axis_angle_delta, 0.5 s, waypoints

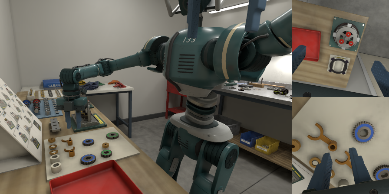R 469 -222 88, 0 0 -100, -87 49 0, 30. L 289 300 433, 0 0 -100, 0 100 0, 110. Base. Camera 564 515 379, -50 -83 -23, -86 51 3

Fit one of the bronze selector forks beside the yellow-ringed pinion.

right position: 2.6 8.9 -3.2; rotation: 0.52 -0.82 0.24 0.2
base: 0.0 0.0 0.0
